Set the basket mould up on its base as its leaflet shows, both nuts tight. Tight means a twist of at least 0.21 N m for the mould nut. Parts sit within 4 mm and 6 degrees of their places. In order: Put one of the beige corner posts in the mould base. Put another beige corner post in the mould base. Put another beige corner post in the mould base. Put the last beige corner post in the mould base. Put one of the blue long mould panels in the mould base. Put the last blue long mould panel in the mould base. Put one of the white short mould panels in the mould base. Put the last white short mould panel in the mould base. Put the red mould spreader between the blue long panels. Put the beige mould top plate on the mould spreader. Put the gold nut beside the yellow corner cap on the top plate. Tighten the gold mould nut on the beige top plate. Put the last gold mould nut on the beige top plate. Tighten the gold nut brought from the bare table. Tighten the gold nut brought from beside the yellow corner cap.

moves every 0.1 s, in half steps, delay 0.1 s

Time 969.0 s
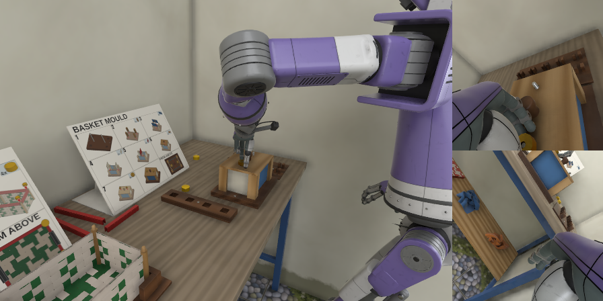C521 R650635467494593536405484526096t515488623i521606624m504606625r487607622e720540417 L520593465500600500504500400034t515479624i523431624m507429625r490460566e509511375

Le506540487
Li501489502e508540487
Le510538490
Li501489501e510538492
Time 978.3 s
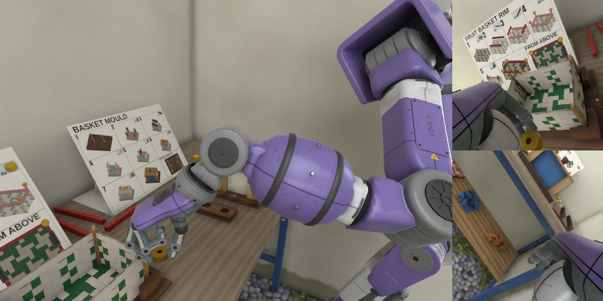C521 R650635467494593536405485526096t515488623i521606624m504606625r487607622e720540417 L475582349500600499600500508021t515470624i524434625m506435625r490458556e569553332

L528480631
L530492632
L532496632
L533500628502498500500
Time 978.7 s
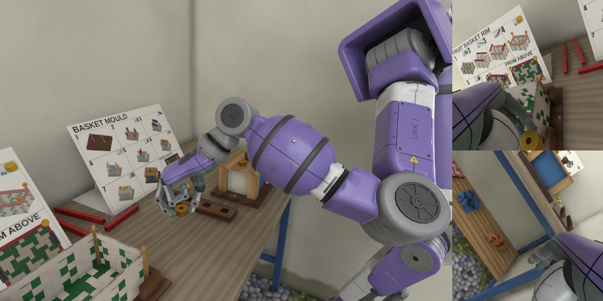C521 R650635467495593536405485526096t515488623i521606624m504606625r487607622e720540417 L481580376500600500600500508021t515470624i524434625m506435625r490458556e563557337

L535500629e451512536
L538500625
L542500626500500498500
L546498627
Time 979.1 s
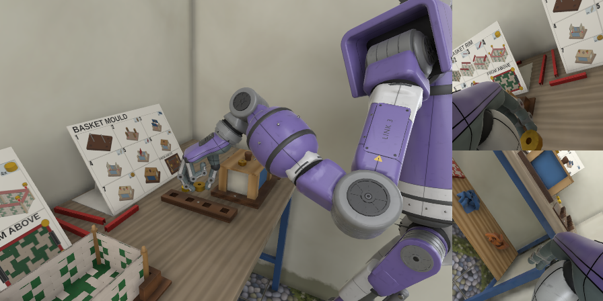C521 R650635467494593536405485526096t515488623i521606624m504606625r487607622e720540417 L488580402500600500600500509021t515470624i524434625m506435625r490458556e552559346

L550500625
L553500622
L555500620500500498500
L548500605e454502583
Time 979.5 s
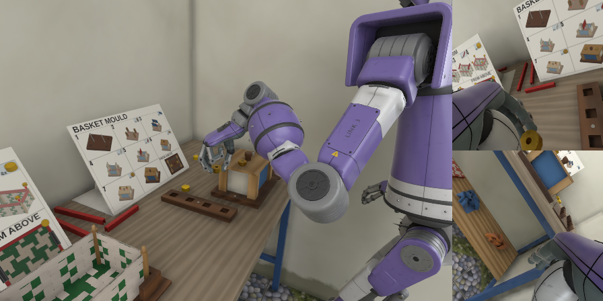C521 R650635467495593536405485526096t515488623i521606624m504606625r487607622e720540417 L499580427500600500600500510021t515470624i524434625m506435625r490458556e542564364

L540500589502500498500e414444545
L535500574e393406527
L534502569e398400544
L537502576e420412569
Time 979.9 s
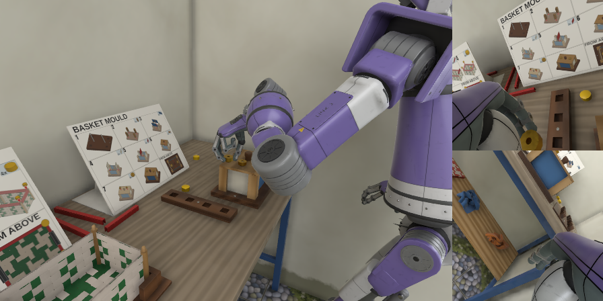C521 R650635467495593536405485526096t515488623i521606624m504606625r487607622e720540417 L506579442500600500599500510021t515470624i524434625m506435625r490458556e528555371

L540502581500498498500e441424587
L546500592e457434608
L553500608e474444629
L557502620e494456643
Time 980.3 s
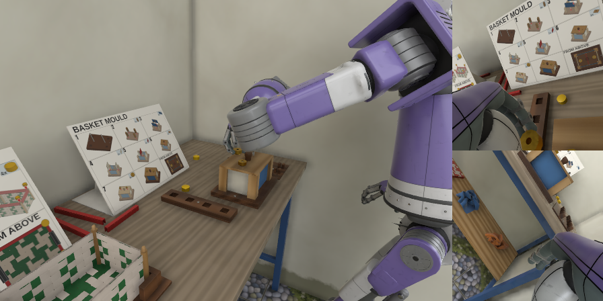C521 R650635467494593536405485526096t515488623i521606624m504606625r487607622e720540417 L514580460500600500599500511021t515470624i524434625m506435625r490458556e515539389

L557500620500500498500e511458638
L558512613e523460628
L555530596e530466609
L537538562e527478574
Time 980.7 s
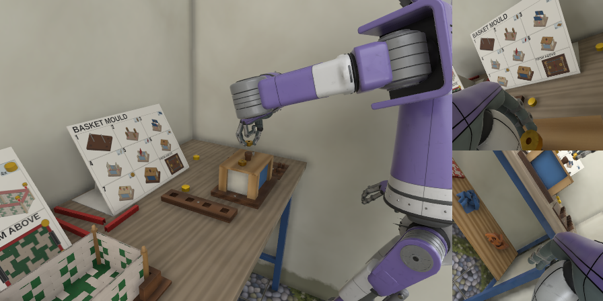C521 R650635467495593536405485526096t515488623i521606624m504606625r487607622e720540417 L527583487501600500599499511021t515470624i524434625m506435625r490458556e518529423

L517536530502500500500e513484537
L505526507t502484496i498510497r500499500e504492513
hold
L500500500
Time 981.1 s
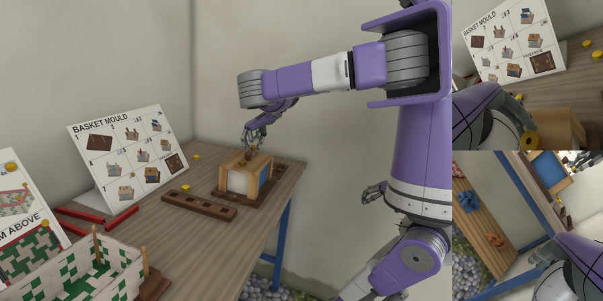C521 R650635467494593536405485526096t515488623i521606624m504606625r487607622e720540417 L529588490500600500599500512021t515471624i524434625m506435625r490457556e520527428

hold
hold
L502500498
L506502499
L506506499500500502500
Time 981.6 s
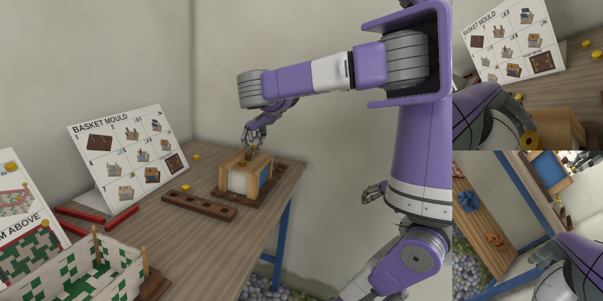C521 R650635467494593536405485526096t515488623i521606624m504606625r487607622e720540417 L530588490501600500599499512021t515471624i524434625m506435625r490457556e520527428

L504510501
L500512500
L500512500
L500512500
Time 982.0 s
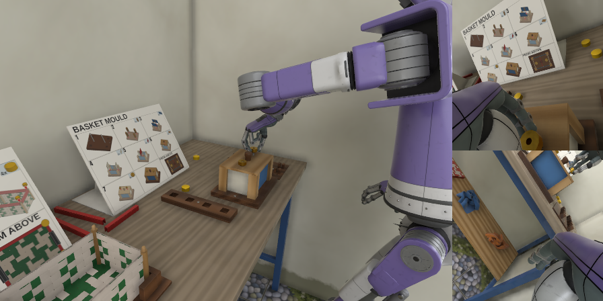C521 R650635467494593536405485526096t515488623i521606624m504606625r487607622e720540417 L530591490500600500599500512021t515471624i524434625m506435625r490457556e520528428

L500512500
L500508500
L500504500
hold
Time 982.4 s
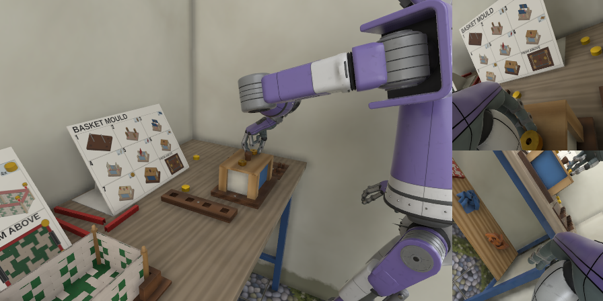C521 R650635467494593536405485526096t515488623i521606624m504606625r487607622e720540417 L530592490500600500599500512021t515471624i524434625m506435625r490457556e521529428

hold
L500500500500510500500t502482495i498511497
L500500500500526500500t502481494
L500500500500544500500
L500500500500560500500e473476460
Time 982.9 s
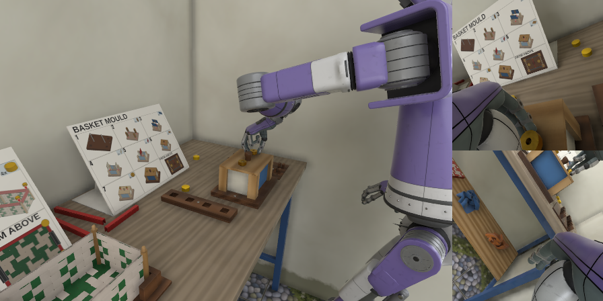C521 R650635467494593536405485526096t515488623i521606624m504606625r487607622e720540417 L530592490500600500600500495021t515471624i523434625m506435625r490457556e519528425

L498498500500574498500
L498498498500580498500
L498498498500584500500e469470435
L498498500502586500500
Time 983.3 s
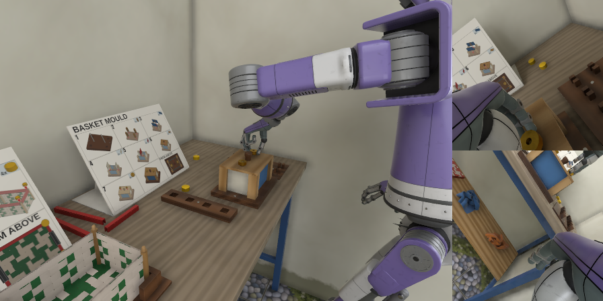C521 R650635467494593536405485526096t515488623i521606624m504606625r487607622e720540417 L530592490500600500582500443021t515470624i523434625m506435625r490457556e512522414

L498498500500586498500e477466439
L498498498500586498500
L498498500500584500500
L500498498500586500500e490456476
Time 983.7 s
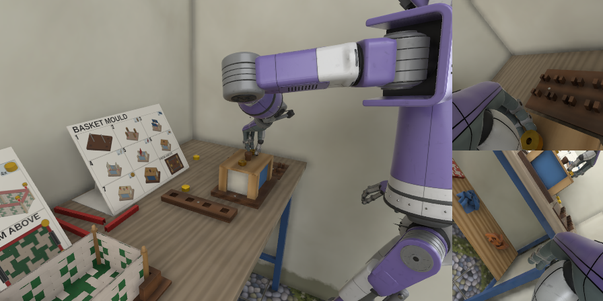C521 R650635467494593536405485526096t515488623i521606624m504606625r487607622e720540417 L530592490500600500534500406021t515470624i523434625m506435625r490457556e509516403

L500498498500576498500
L500500498498568498500
L500500498498560498500
L498498500500550500500
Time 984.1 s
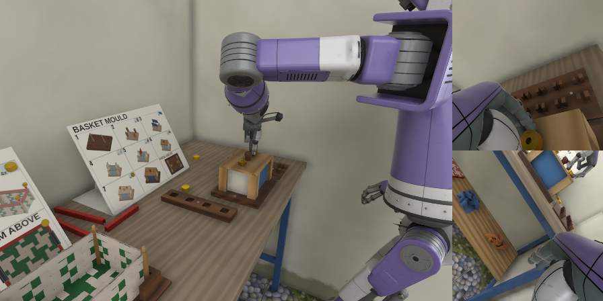C521 R650635467494593536405485526096t515488623i521606624m504606625r487607622e720540417 L530592490500600500489500401021t515470624i523433625m506435625r490457556e508508403

L498498500500542500500e502496511
L498498500498540500500
L498498500498546500500e499560486
L498500500500562500500t500482494i498513496m500509497e505574495
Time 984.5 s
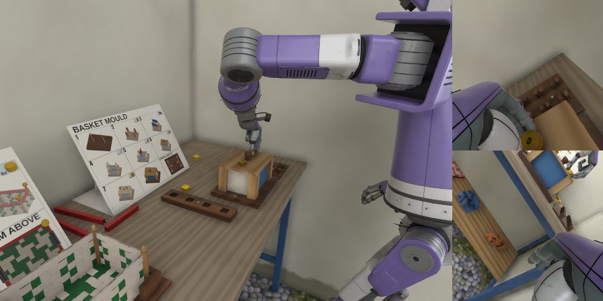C521 R650635467494593536405485526096t515488623i521606624m504606625r487607622e720540417 L529592490500600500459500409021t515470624i523433625m506435625r490457556e508506406

L498498500500576500500
L498498500500584500500
L498500500500588500500
L498498500500588500500
